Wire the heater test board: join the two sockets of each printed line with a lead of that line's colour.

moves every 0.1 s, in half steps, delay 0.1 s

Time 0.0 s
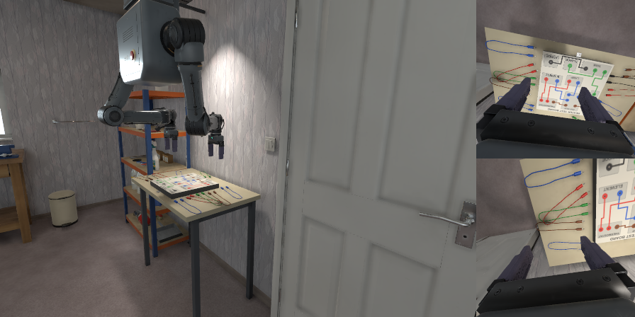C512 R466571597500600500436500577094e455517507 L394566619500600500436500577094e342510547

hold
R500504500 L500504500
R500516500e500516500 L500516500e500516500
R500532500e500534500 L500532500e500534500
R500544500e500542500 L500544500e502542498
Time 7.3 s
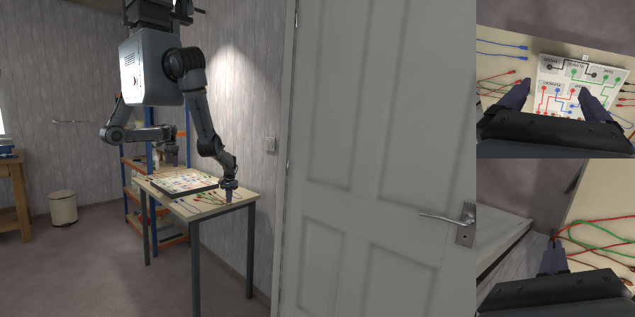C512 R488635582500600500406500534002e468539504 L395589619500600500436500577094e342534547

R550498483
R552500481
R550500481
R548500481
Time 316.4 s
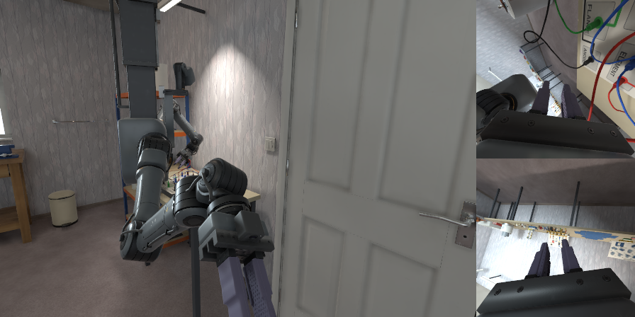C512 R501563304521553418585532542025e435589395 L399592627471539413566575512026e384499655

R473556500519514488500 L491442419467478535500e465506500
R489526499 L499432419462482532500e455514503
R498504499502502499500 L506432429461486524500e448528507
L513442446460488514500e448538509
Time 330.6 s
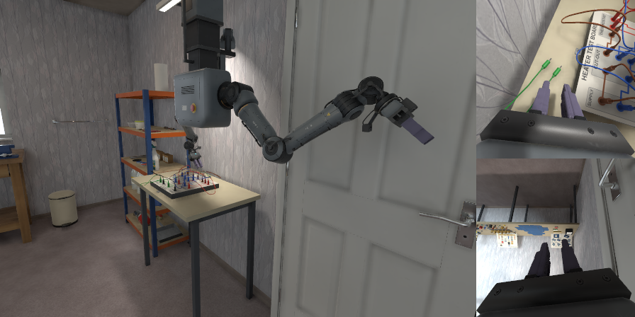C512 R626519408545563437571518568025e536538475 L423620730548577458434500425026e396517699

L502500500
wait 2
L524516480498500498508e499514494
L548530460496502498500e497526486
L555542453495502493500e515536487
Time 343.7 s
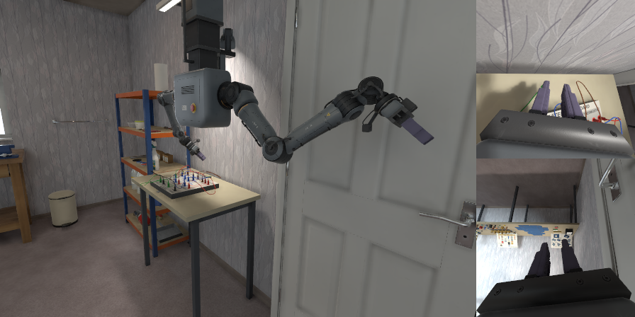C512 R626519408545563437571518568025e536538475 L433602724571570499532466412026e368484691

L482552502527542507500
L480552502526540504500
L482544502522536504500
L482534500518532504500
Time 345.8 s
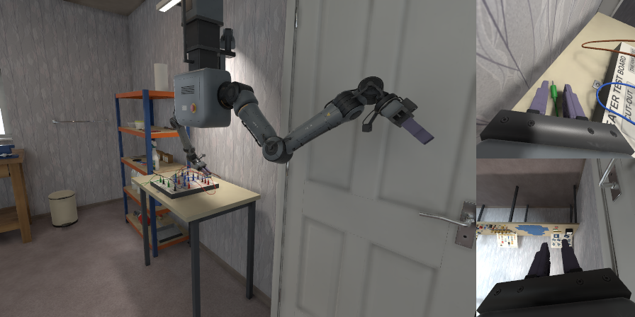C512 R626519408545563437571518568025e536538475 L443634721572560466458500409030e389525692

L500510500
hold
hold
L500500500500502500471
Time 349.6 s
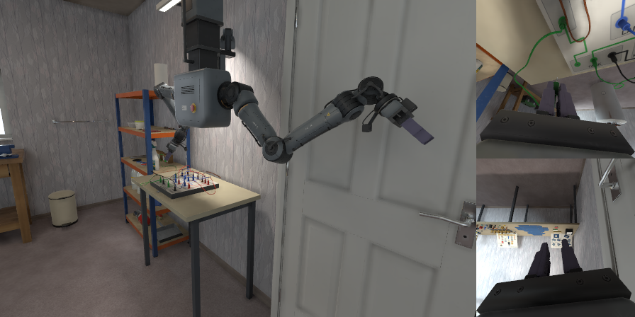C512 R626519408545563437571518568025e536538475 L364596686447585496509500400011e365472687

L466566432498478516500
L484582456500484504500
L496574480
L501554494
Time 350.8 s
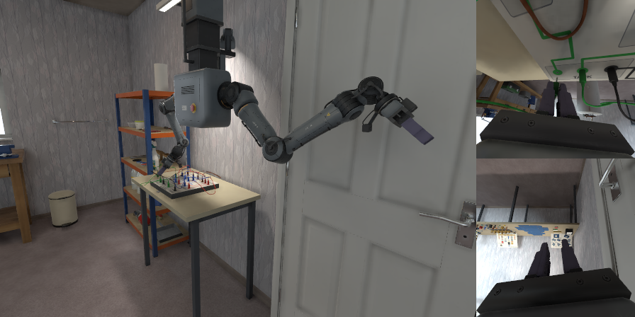C512 R626519408545563437571518568025e536538475 L356620670439578484526500403011e370498691

hold
hold
hold
hold
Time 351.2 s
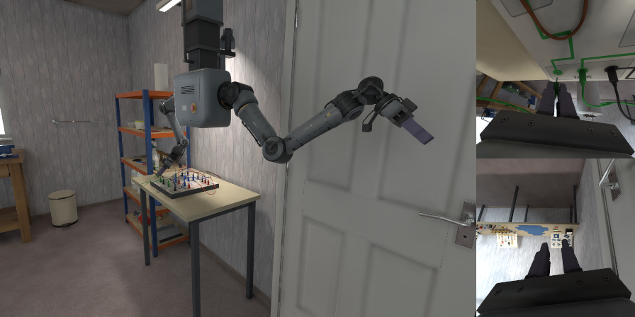C512 R626519408545563437571518568025e536538475 L356620670439578484526500403011e370498691

hold
hold
hold
hold
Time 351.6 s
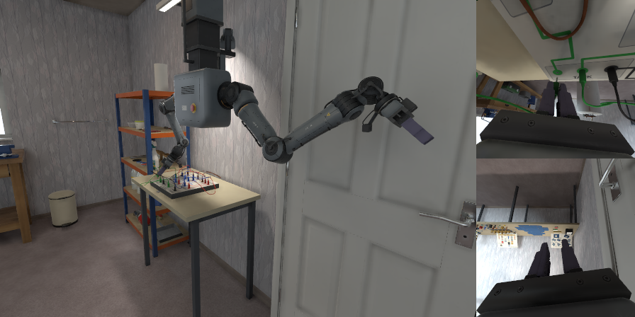C512 R626519408545563437571518568025e536538475 L356620670439578484526500403011e370498691

hold
hold
hold
hold
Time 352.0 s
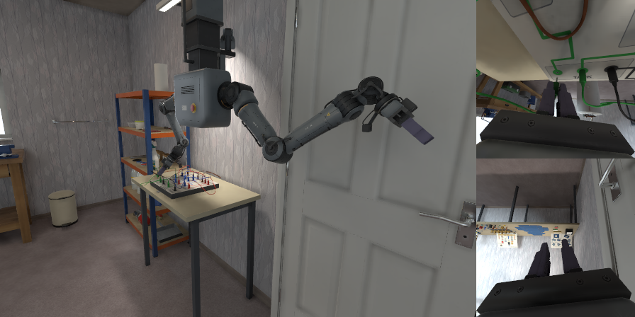C512 R626519408545563437571518568025e536538475 L356620670439578484526500403011e370498691

hold
hold
hold
hold
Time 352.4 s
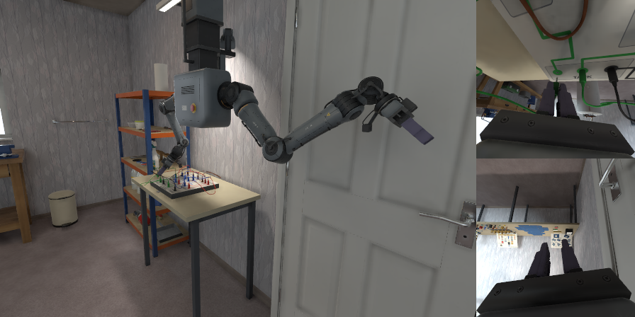C512 R626519408545563437571518568025e536538475 L356620670439578484526500403011e370498691

L502508500
L502514500
L500516498
L500514498
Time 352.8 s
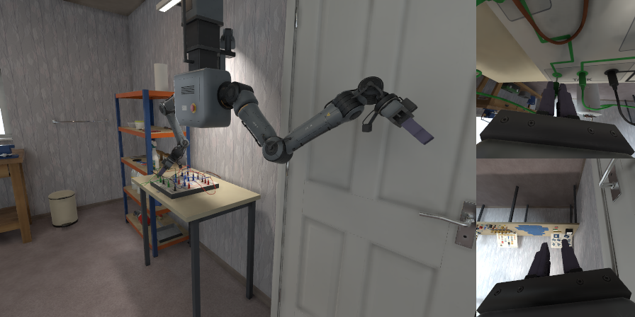C512 R626519408545563437571518568025e536538475 L356622670439578484526500403011e371499691

L500512500
L500512502
hold
L500506498
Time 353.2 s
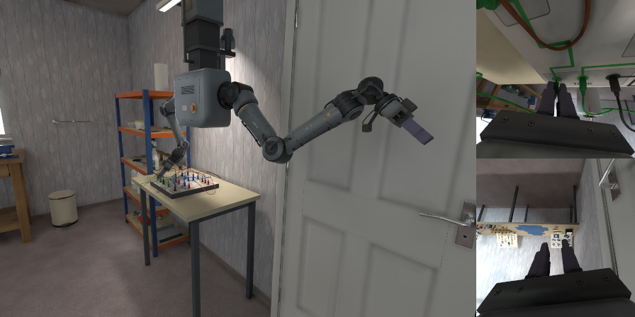C512 R626519409545563437571518568025e536538475 L356625670439577484526500403011e371502691

hold
hold
hold
hold
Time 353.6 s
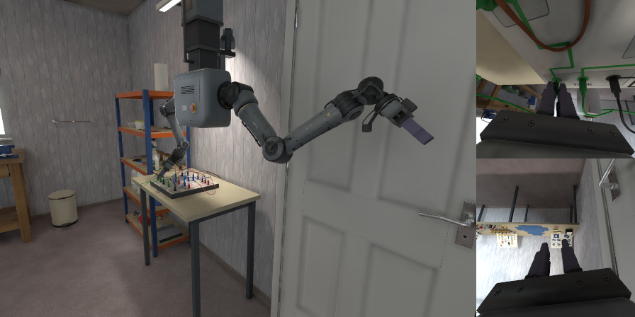C512 R626519409545563437571518568025e536538475 L356625670439578484526500403011e371502691

hold
L504508498500500496500
L506514499
L508518499
L508522499
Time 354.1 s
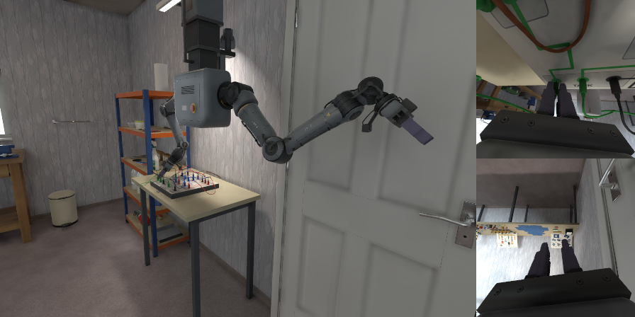C512 R626519409545563437571518568025e536538475 L356625670439578484525500403011e371503691

L508522499503500494500
L510518499
hold
hold
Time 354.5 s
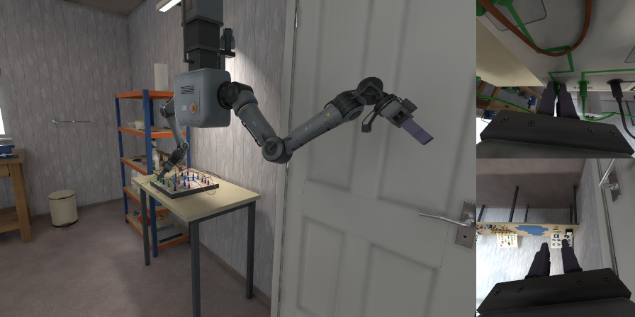C512 R626520409545563437571518568025e536538475 L356627670439578484525500403011e372504691

hold
L506504499
L502498498
hold
hold
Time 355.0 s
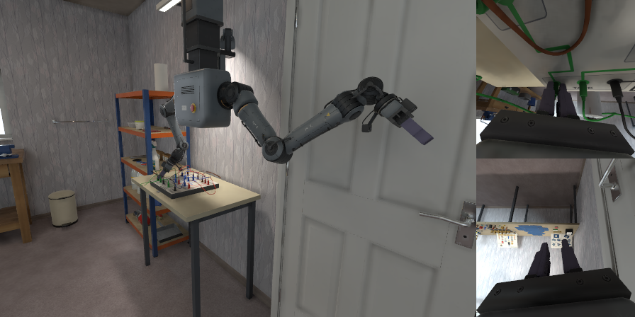C512 R626519409545563437571518568025e536538475 L356627670440579485525501403011e371503691

hold
L502498498498498500514
hold
L502498498500500500500
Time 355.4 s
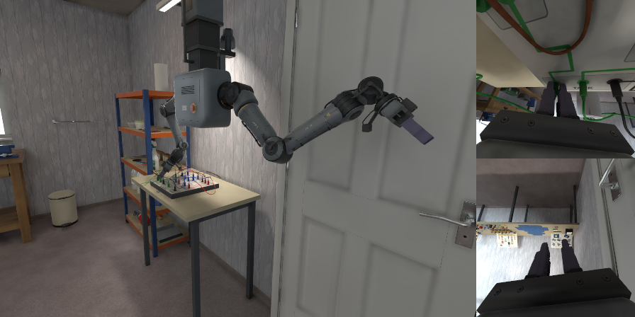C512 R626519409545563437571518568025e536538475 L356627670441579484526500403011e371503691

hold
hold
hold
L502494502
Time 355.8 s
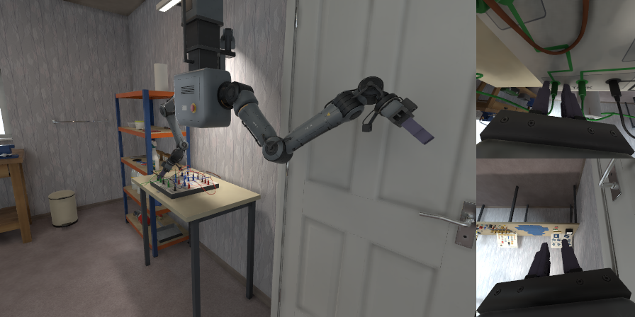C512 R626519408545563437571518568025e536538475 L356627670441579485526500403025e371503691

L512468505
L524440506
L523420512500498500500
L516412518500496498500
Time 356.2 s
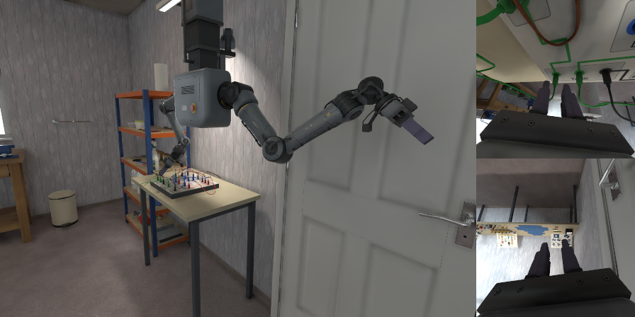C512 R626519408545563437571518568025e536538475 L360617671441579485526500403025e370497691

L501412532502494496500
L487420547505490494500e478408480
L480434564507488493500e473416469
L481446577509490489500e479426468
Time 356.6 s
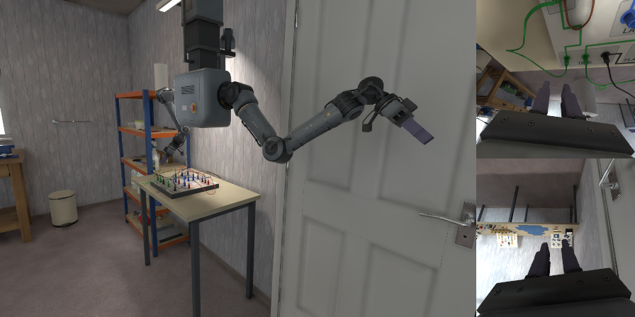C512 R626519409545563437571518568025e536538475 L359599679445582484531502405025e366478689

L484450581509492489500
L488448583511494487500
L494444582511498487500
L498442582509500487500
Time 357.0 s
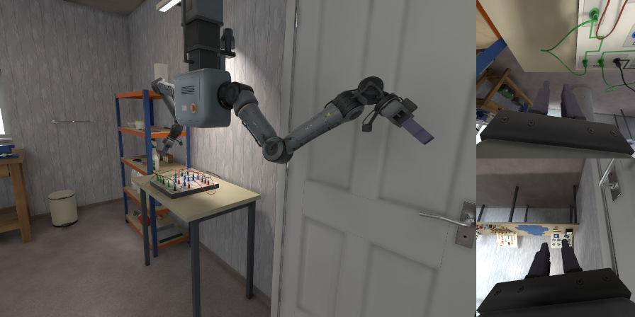C512 R626519409545563437571518568025e536538475 L356587698454588488537506407025e362463682

L508452585509502485500
L512464588511506485500
L518482580511510487500
L522496568509512489500
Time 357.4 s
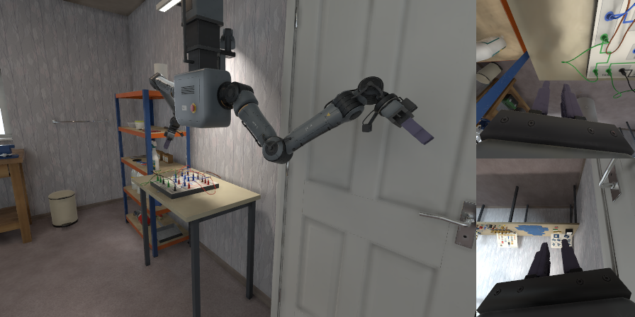C512 R626519409545563437571518568025e536538475 L358577717463593496535510407025e361456677

L514502540
L505500513502502498500
L500500500502500500500
hold
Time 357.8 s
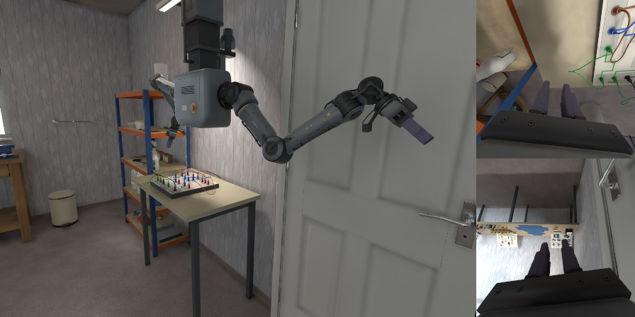C512 R626519409545563437571518568025e536538475 L360577724467594500531511406025e361457678

hold
hold
hold
hold
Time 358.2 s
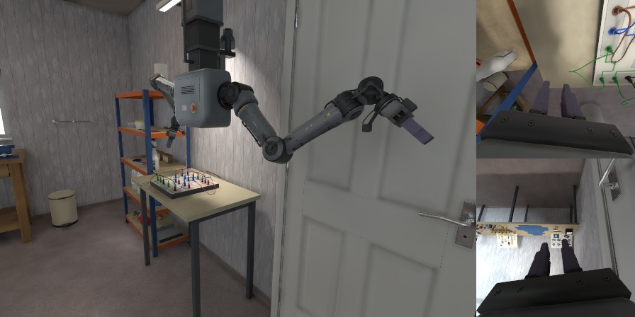C512 R626519408545563437571518568025e536538475 L360577724467594501531512406025e361457678

hold
hold
hold
hold
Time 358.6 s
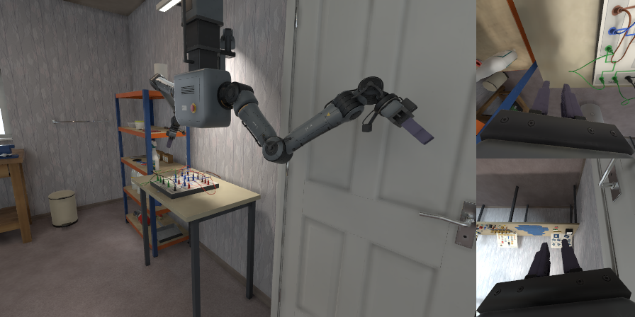C512 R626519408545563437571518568025e536538475 L360577724467594501531512406025e361457678

done
